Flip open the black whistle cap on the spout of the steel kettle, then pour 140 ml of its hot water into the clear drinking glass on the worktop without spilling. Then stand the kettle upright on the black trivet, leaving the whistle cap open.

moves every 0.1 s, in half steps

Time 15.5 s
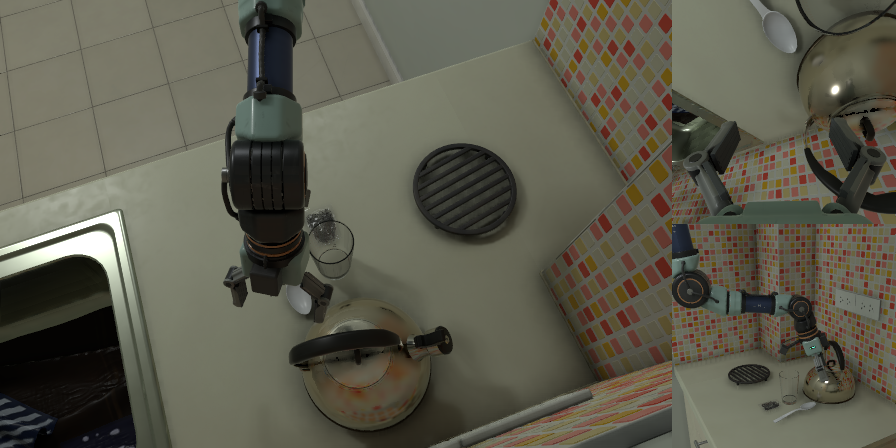C567 R472671293493593465598500478096e475599388

R500500500500500500460
R511492505498506498460
R530480515493516495460
R553468527489528487460
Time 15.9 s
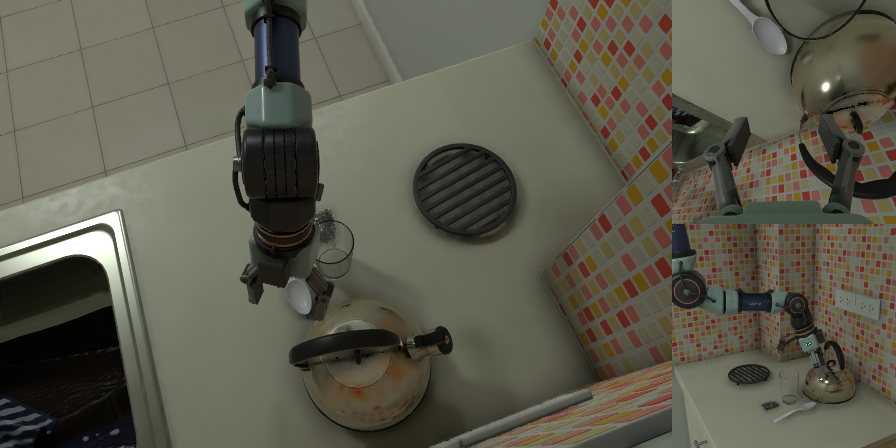C567 R476668295492593463596496471070e475599391

R572456535484538483460
R586448540480544480460
R590450537480544478460
R591460525479544474466
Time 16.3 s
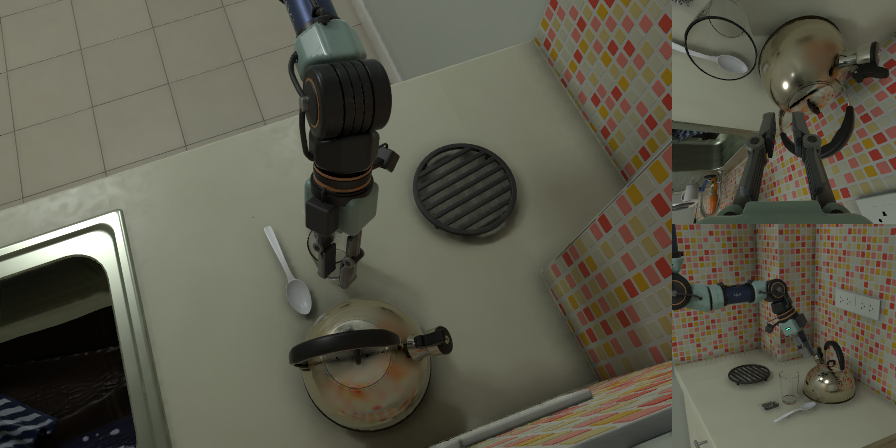C567 R494658303492587452580477445012e473599402

R598468516479544472500
R599482502481542472500
R603494490481542472500
R606506477481540470500
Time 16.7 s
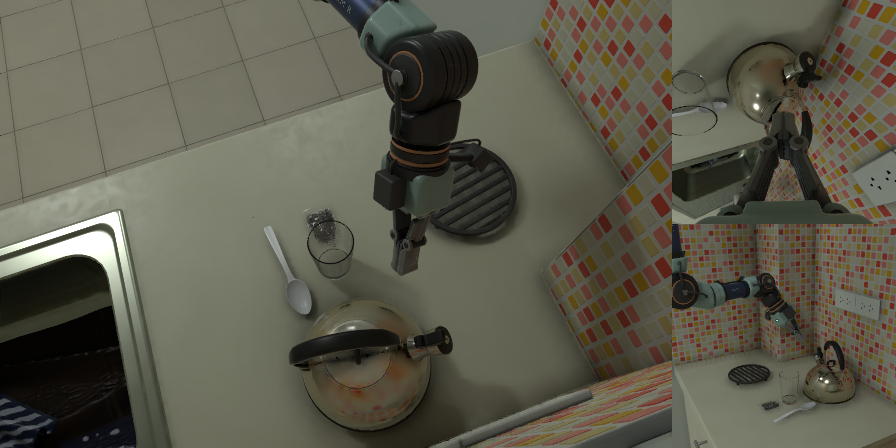C567 R515655302492581442553454428000e474599399

R608514471481540468500
R594514472483534470500
R574510478485526475500
R541508488492514485500
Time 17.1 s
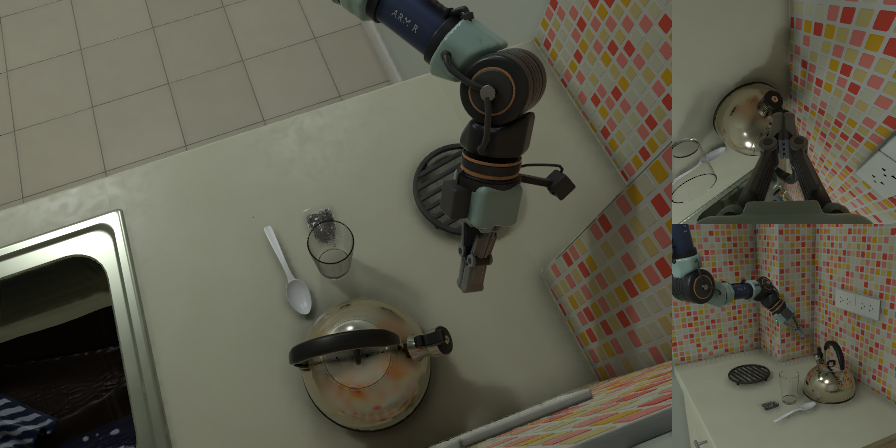C567 R533657297493575434526438426000e483599388

R516502494
R502500500500500498500
hold
hold
R499508490
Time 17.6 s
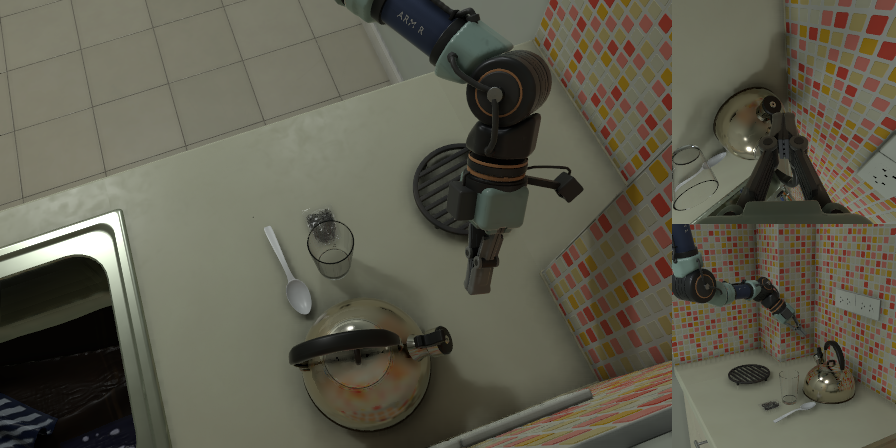C567 R534658297493575434524437426000e484599388

R498520476
R494534458
R491548447
R485544449
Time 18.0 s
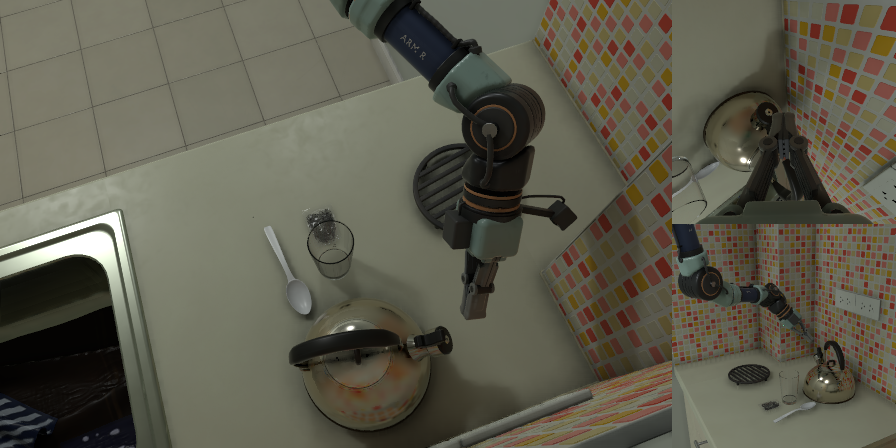C567 R533665289493575434524437426000e489597381

R478530466
R472514483
R471498491
R471488495
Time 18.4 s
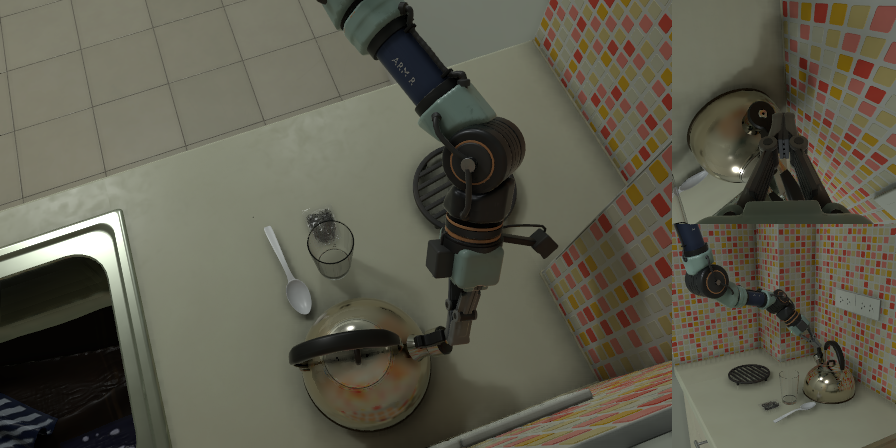C567 R528668284494575434524437426000e488597379

R472486497
R474488497
R471492495
R474496497
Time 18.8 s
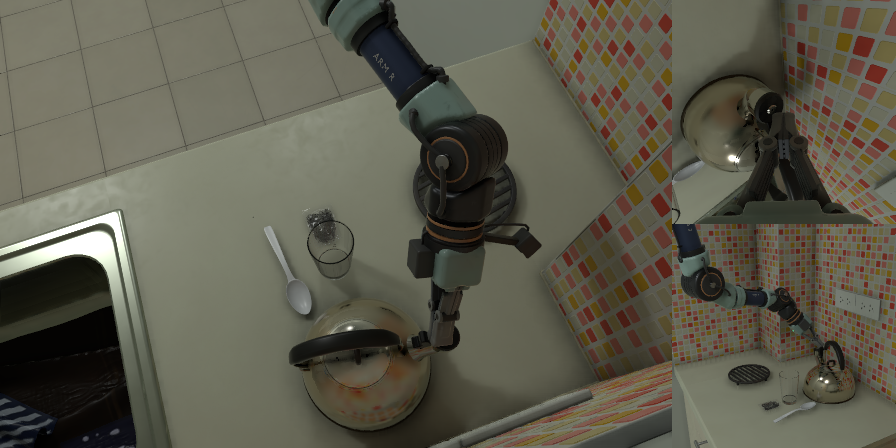C567 R522666283494575434524437426000e485598381

R478498496500500500540
R487492507496500498540
R492484521489502495540
R494482537483502490539
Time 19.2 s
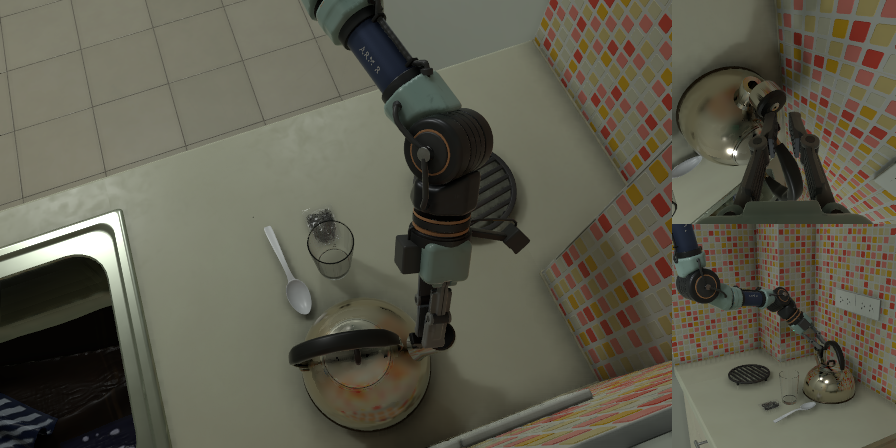C567 R519663284495573432523434428022e482599386

R494478543476500484500
R501478546470500483500
R511484547468500481500
R519488546468500479500
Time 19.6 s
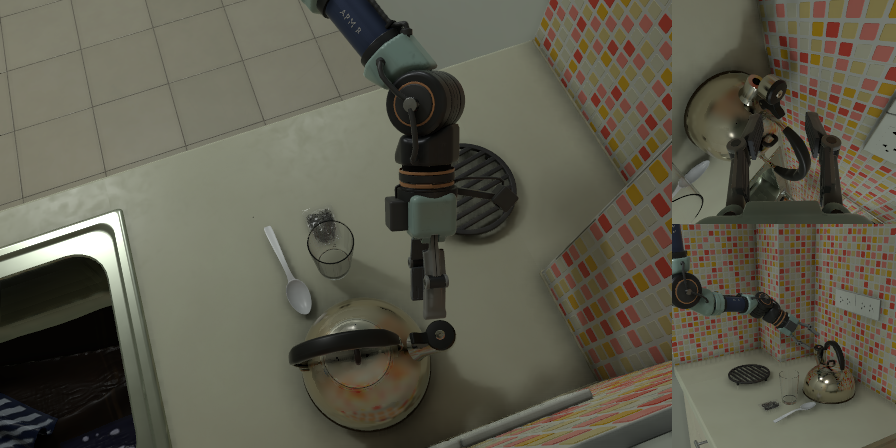C567 R519659294502558419514419442048e474599398

R519492544468500479500
R518492536468500479500
R515492531468498479500
R515494525468498481500
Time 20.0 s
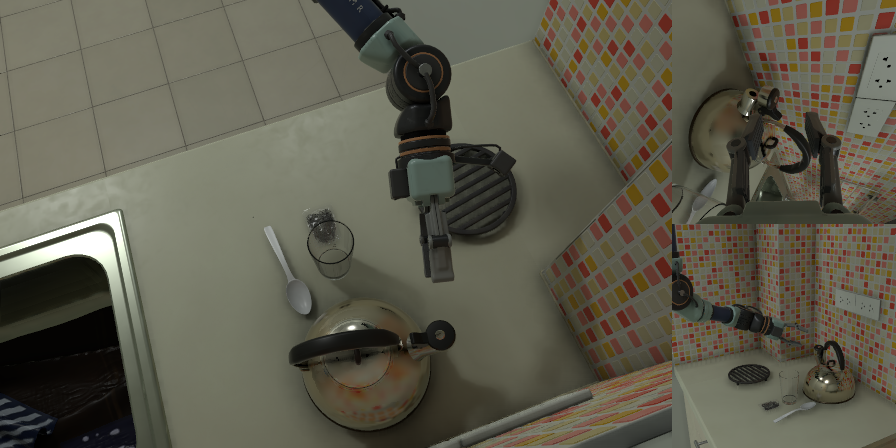C567 R523657302510537407500407463048e469599402

R512496519468500481500
R513494513468500479500
R511494509468500479500
R519494508472498481500
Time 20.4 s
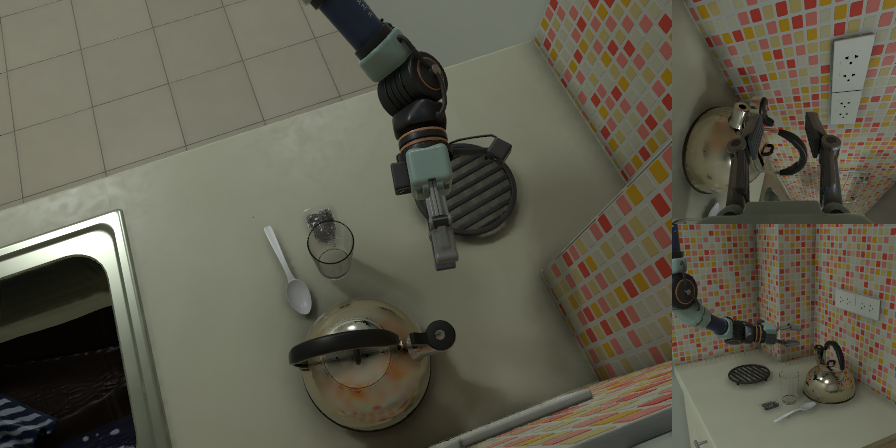C567 R525656305513512402487402486048e472599399

R527496511478498484500
R523498510485500489500
R513498505
hold
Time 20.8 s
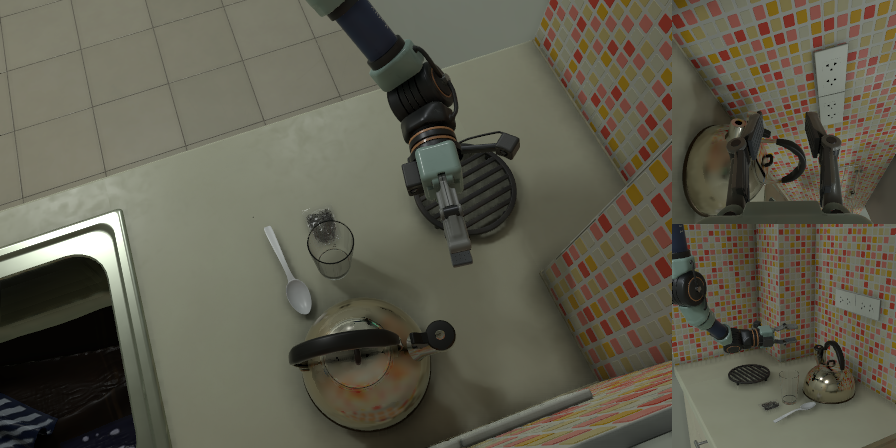C567 R529656307514500401479402497048e479599394

hold
hold
B500496500
B500484500
B500469500
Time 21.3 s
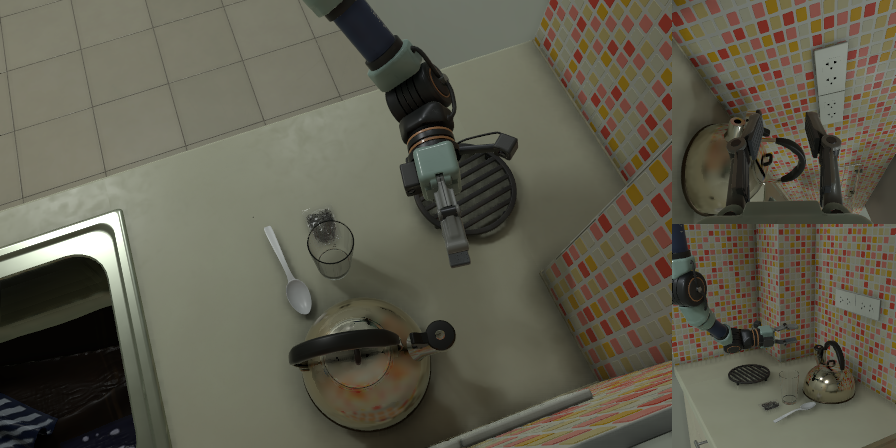C567 R528656306514500401479402497048e476599393

B500456500
B500447500
B500442500
B500442500
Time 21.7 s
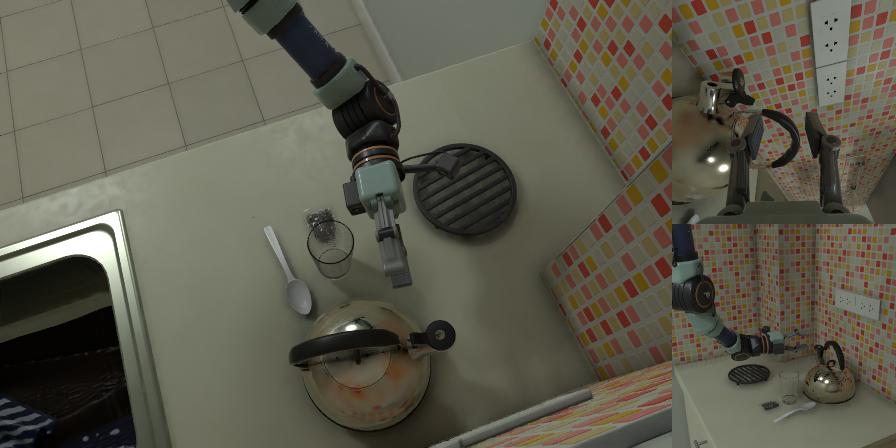C567 R507656299514500401479402497048e456599386

B500448500
B500458500
B500472500
B500486500
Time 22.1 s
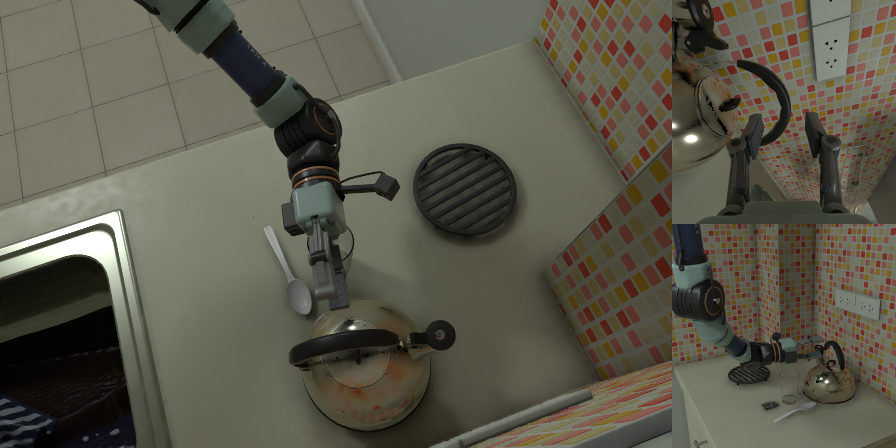C567 R489656293514500401479402497048e438599380

hold
hold
hold
hold
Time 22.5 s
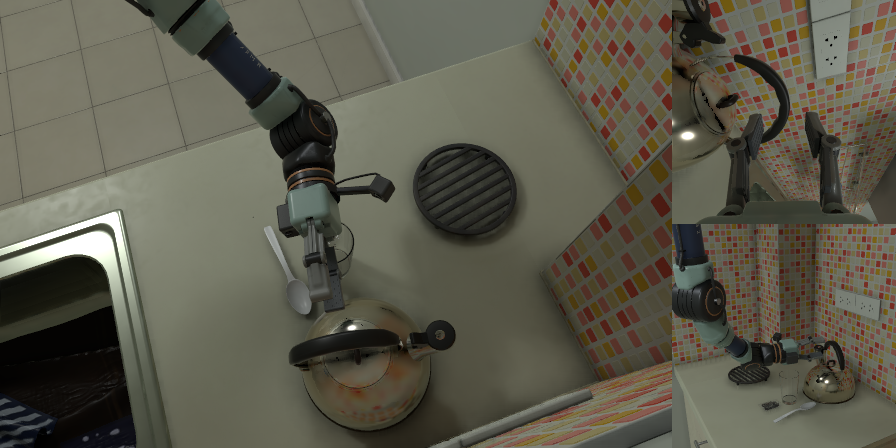C567 R488656293514500401479402497048e437599380

hold
R501500486
R503500472
R507500453
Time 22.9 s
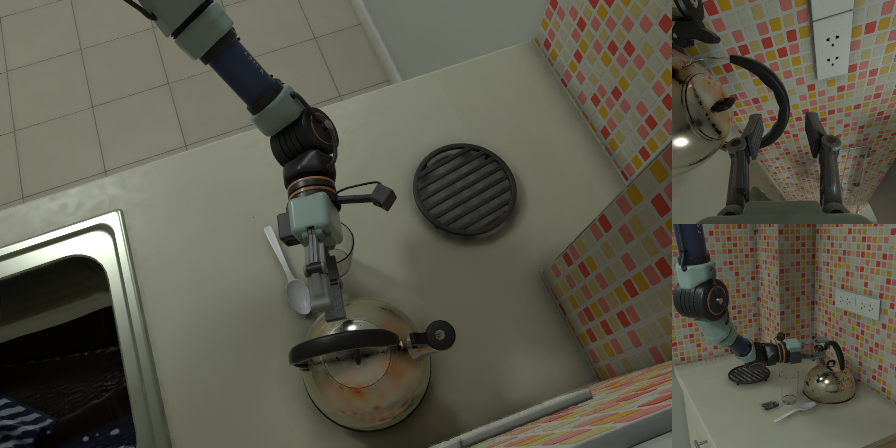C567 R489656289514500401479402497048e439599378

R509502445500498500500
R509500445
R506502455
R505502467
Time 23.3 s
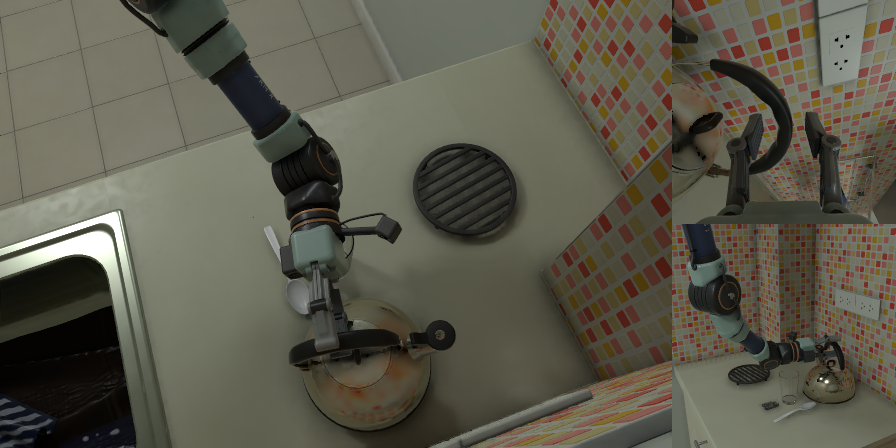C567 R490656278515500401479402497048e446598371

R504500478
R501500490
hold
R500500500
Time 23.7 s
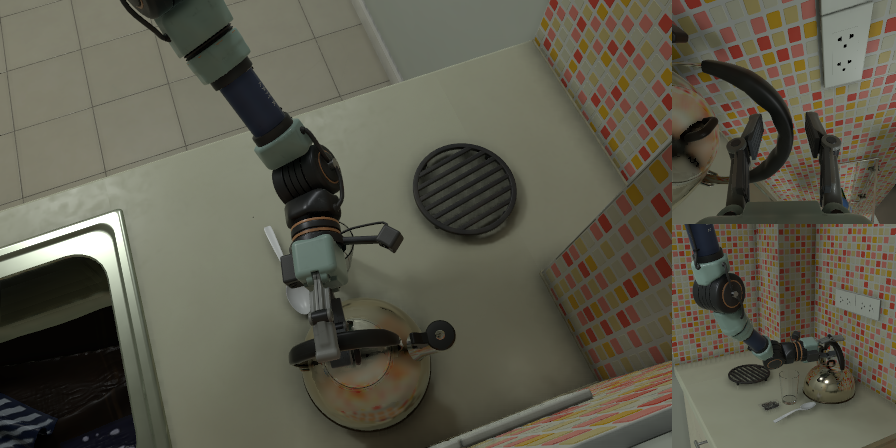C567 R490656276515500401479402497048e447597369

R500500500500500500460
R500500500500500500460
R500500500500500500460
R500500500500500500460
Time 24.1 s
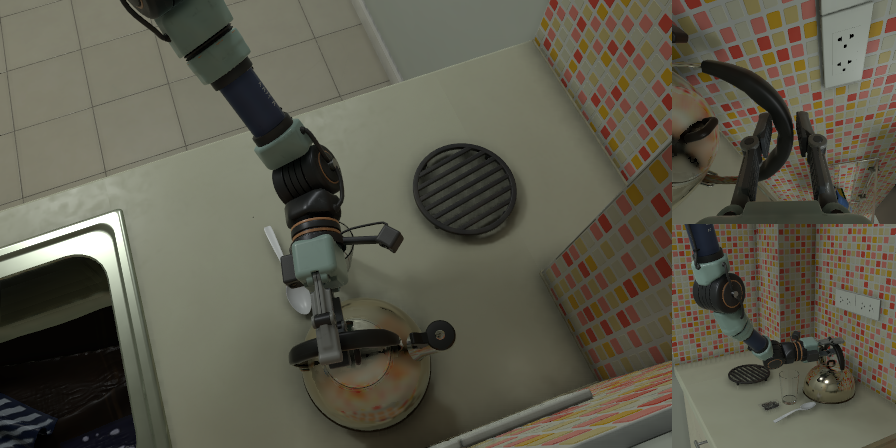C567 R490656276515500401479402497021e447597369

hold
hold
hold
hold
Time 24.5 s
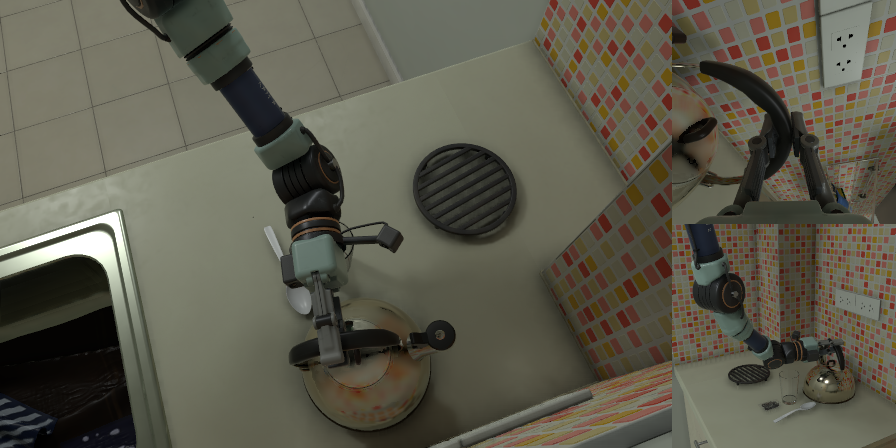C567 R490656276515500401479402497015e447597369

R500500500
R500492500
R502478500
R502460498
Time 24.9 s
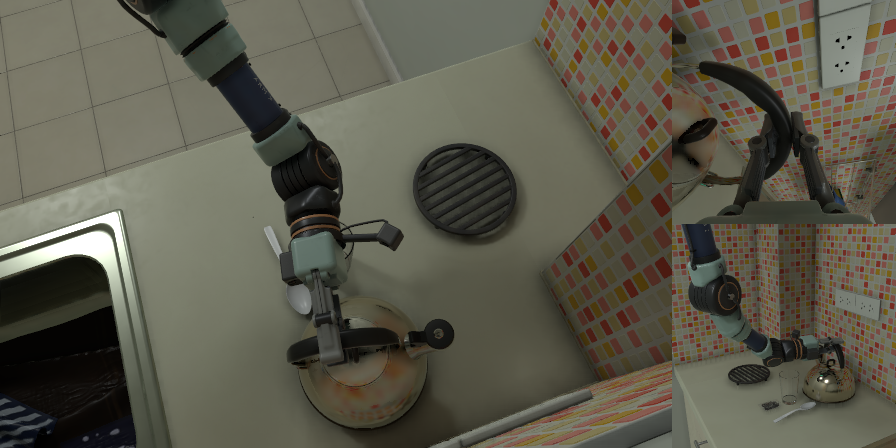C567 R490654276515501401481402496015e445598371

R504446496
R502448496
R502460496
R502476498
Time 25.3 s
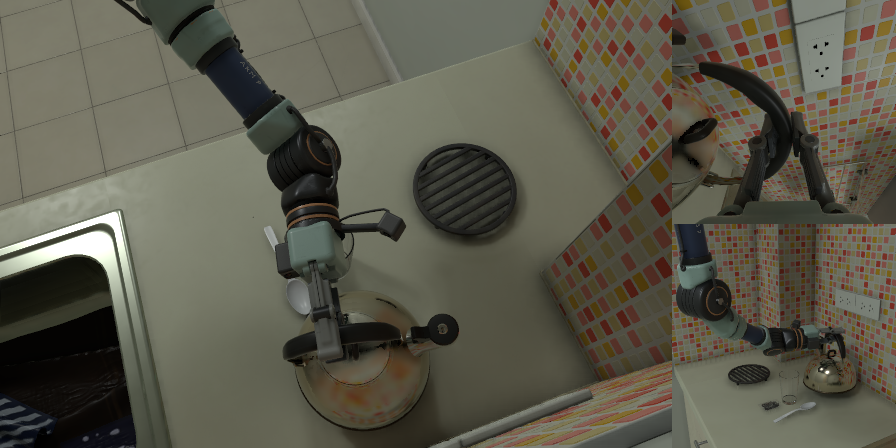C567 R490645276515501401481402496015e439599377

R502488498
hold
hold
R478494500
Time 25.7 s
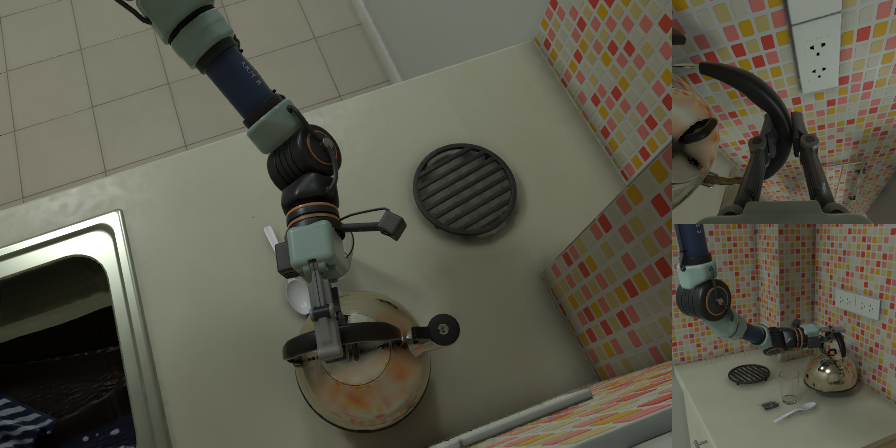C567 R490645275515500401481402497015e439599377

R452492503500502496500
R420492508500506496500
R405490514499508494500
R398488522499508494500
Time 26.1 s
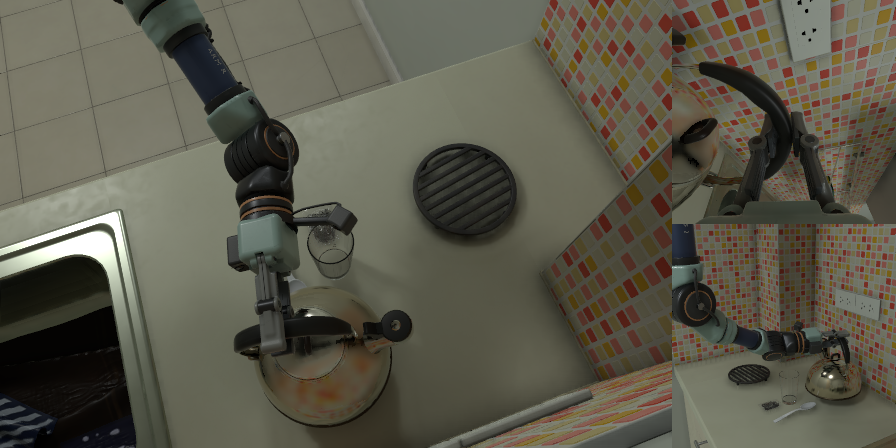C567 R473643278512500401478402497015e432599386

R399488534500508496500
R406488546500510496500
R413486557500510496500
R422484566498510496500
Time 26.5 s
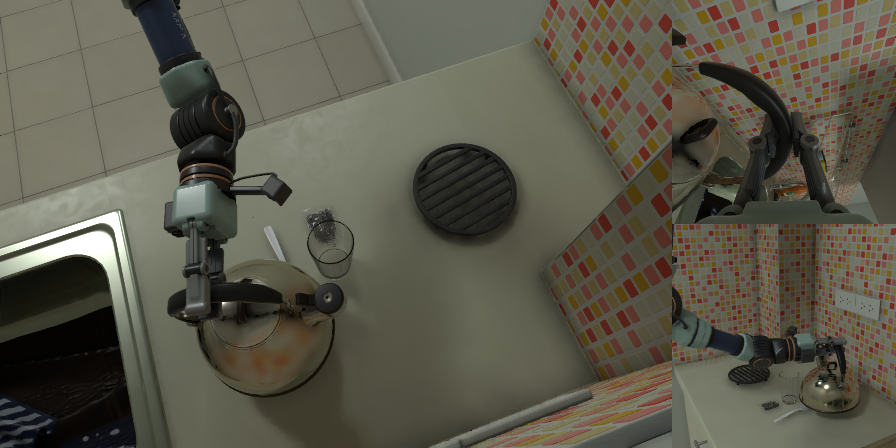C567 R453641289506501400478403497015e425597402

R431486575498508498500
R442486584498508500500
R457486591498508500500
R476484583496508502500
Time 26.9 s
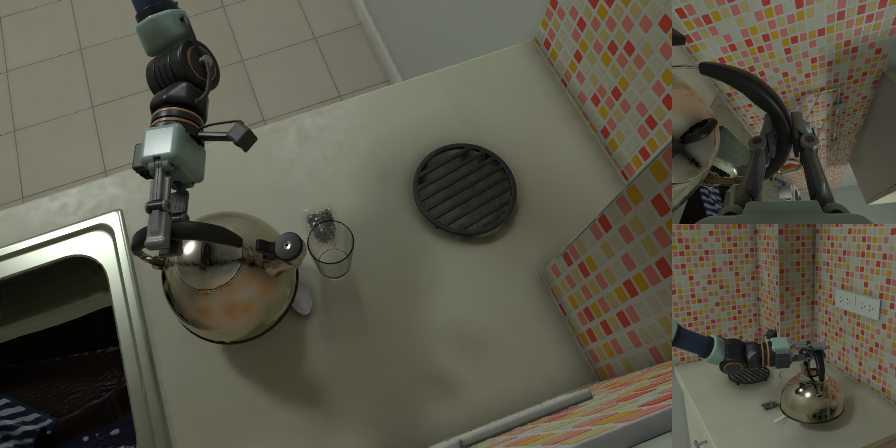C567 R442639308501501400480402499015e419591418

R493482569496506504500
R513480547497502512500
R533480527500500518500
R549480509500500520500
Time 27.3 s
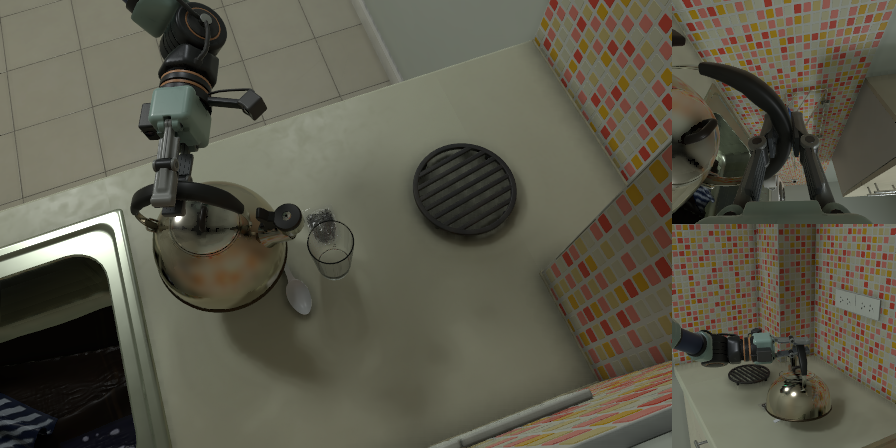C567 R446635317498501400493400500015e397587408

R556480500500500520500
R554482501498500522500
R552484499498498522500
R548486499500498520500
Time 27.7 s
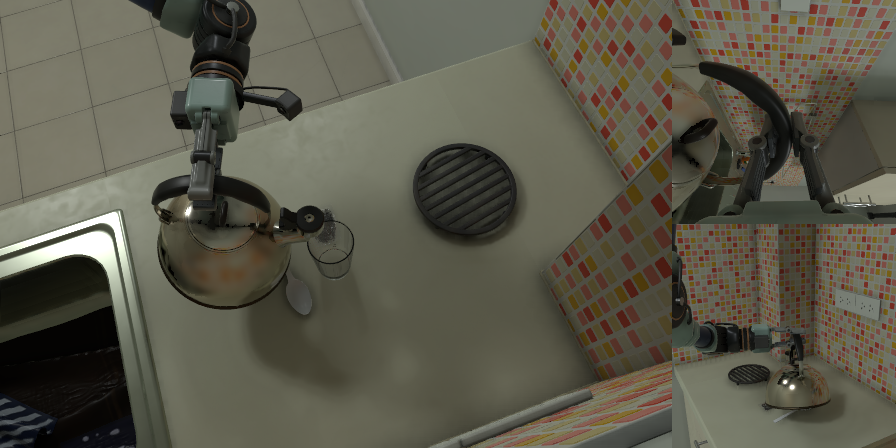C567 R456632317498500400511401499015e396590395

R546486499500498518500
R540488498498498518500
R536488498498500518500
R526490499499500514500
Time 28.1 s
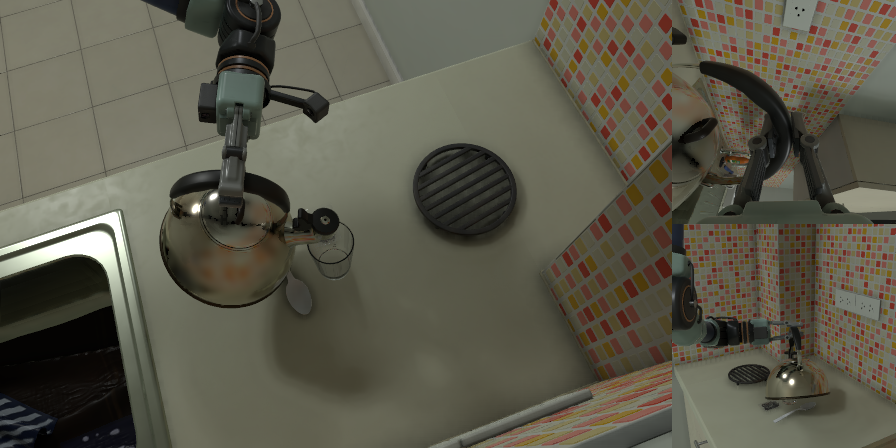C567 R464630316498500400525403499015e400592391

R520492500501498510500
R510494499499498506500
hold
hold
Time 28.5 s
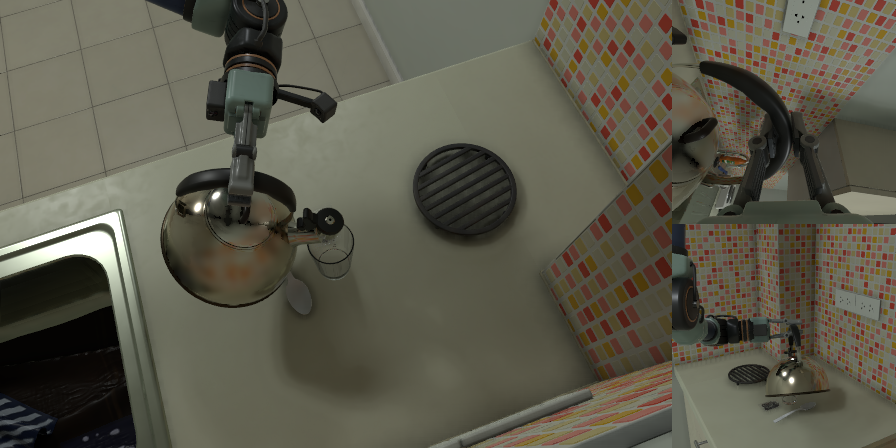C567 R466629316499500400527404500015e402593390

hold
R508496499501500508500
R514494499499500512500
R512494499499500508500
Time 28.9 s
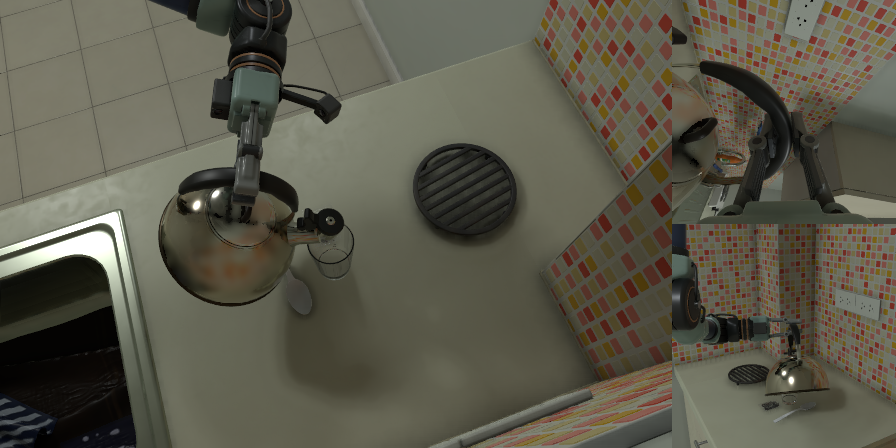C567 R468629316498500400532405500015e402593390

hold
R500496500500500502500
hold
R502496498500500504500
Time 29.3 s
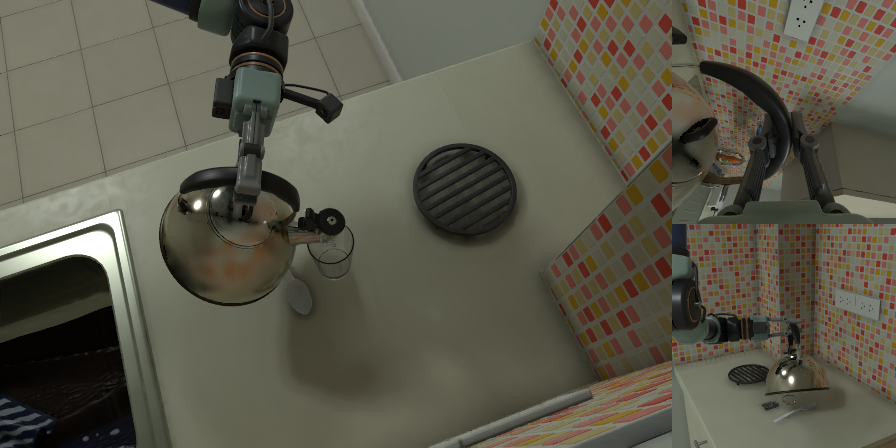C567 R468629316498500400532405500015e403594389

R508496499499500508500
R514494499499500510500
hold
R504494500500500502500
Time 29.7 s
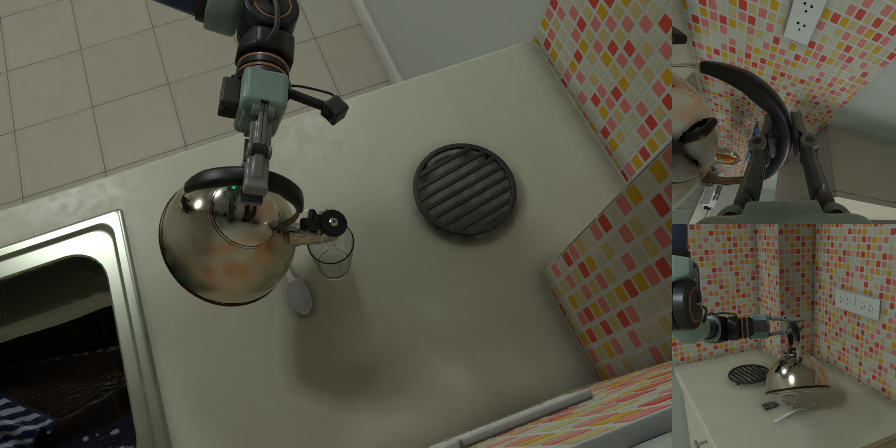C567 R470629316498500400536407500015e404594389

R500496500
R502496500500500504500
hold
hold
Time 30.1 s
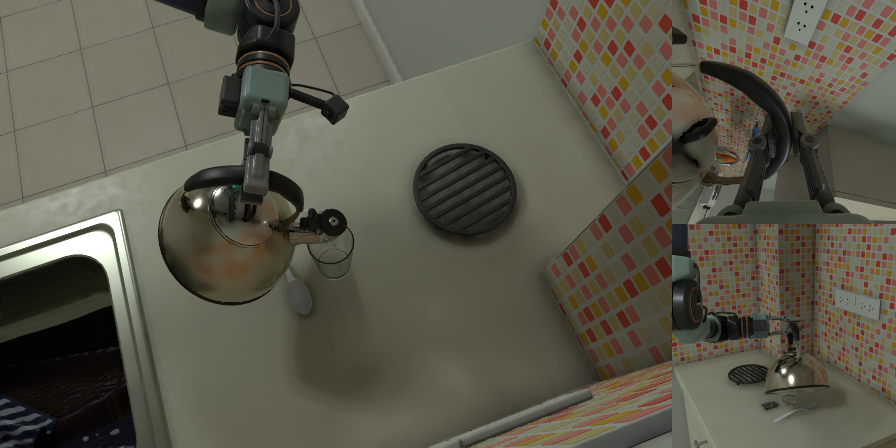C567 R470628316498500400537407499015e404594389

hold
hold
R508496499501500508500
R514494499499500512500
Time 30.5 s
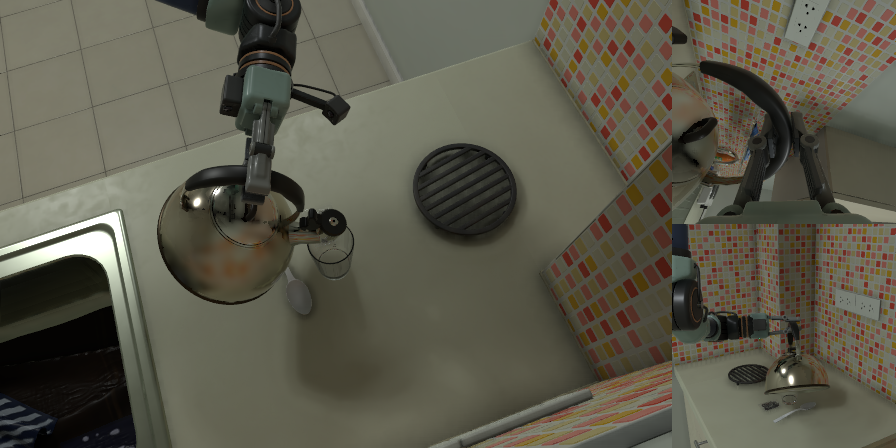C567 R471628316498501400540408499015e405594388

hold
R504494500
R500496500
hold
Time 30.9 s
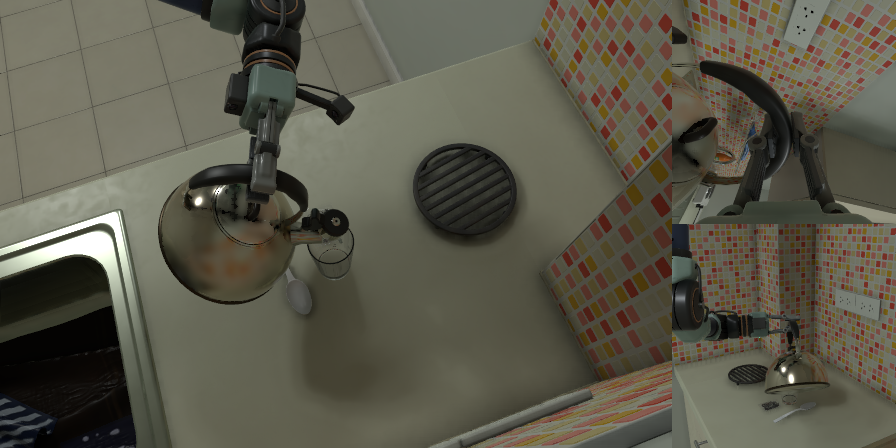C567 R472628316498500400541409499015e406595388

hold
hold
R504496500501500506500
R508494499501500508500
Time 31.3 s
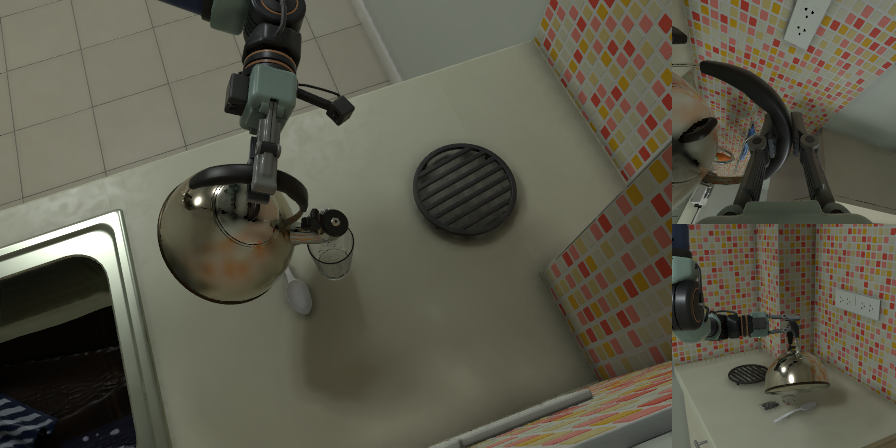C567 R472628316498500400542409499015e406595388

hold
hold
hold
R502496500500500504500
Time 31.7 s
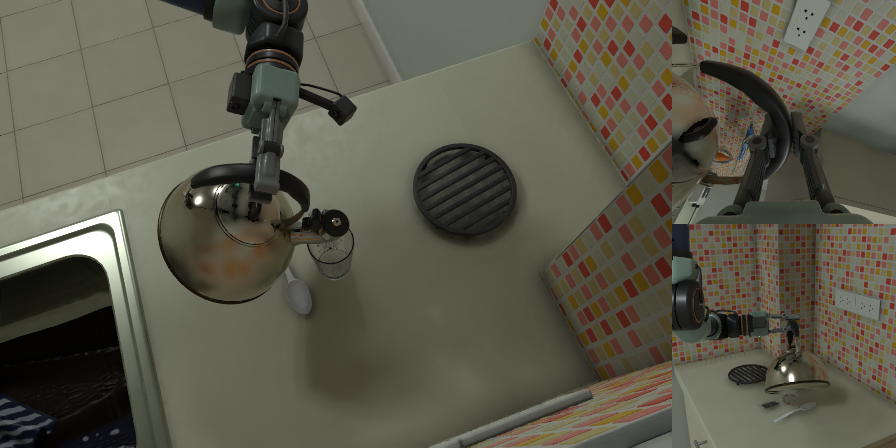C567 R473628316498500400543410499015e406595388

hold
hold
R500498498
hold
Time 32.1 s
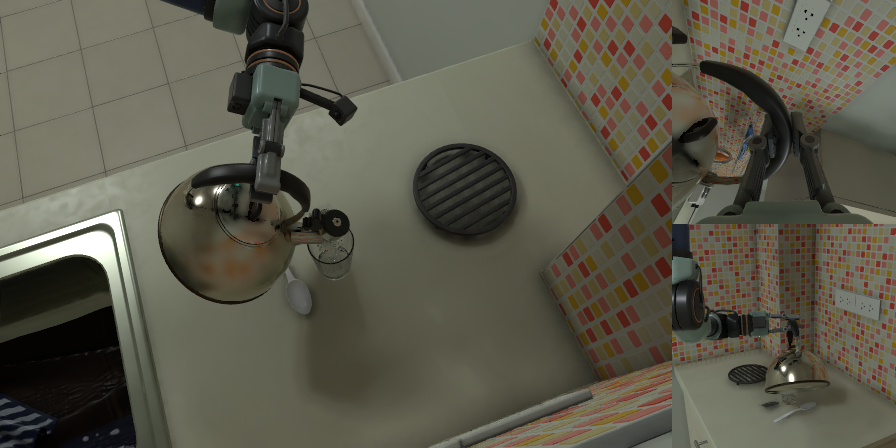C567 R473628316498500400543410499015e406595388

R502496500500500504500
R504494500501500506500
hold
hold
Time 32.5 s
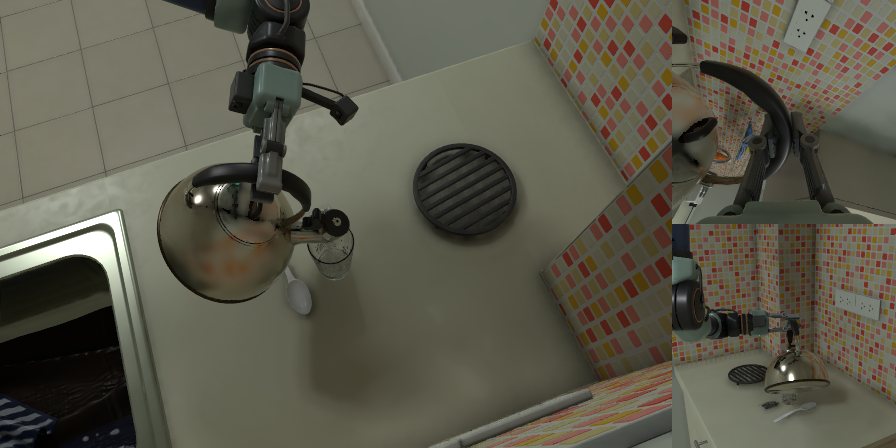C567 R474627316498500400544410499015e406595388

hold
R500498500
hold
R504496500498500504500
